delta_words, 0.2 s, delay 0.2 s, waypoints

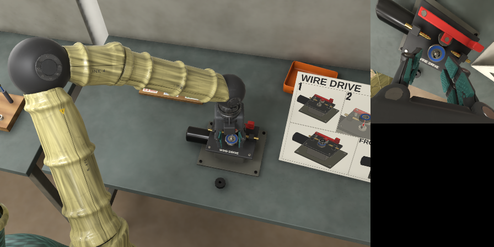R 29 1116 679, 1 100 -1, 100 -1 -5, 50. Base. Camera 2084, -8 83 55, 100 10 0

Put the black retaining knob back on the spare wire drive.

R left 9 up 10 near 24 ccw 32 close 1 B500500500
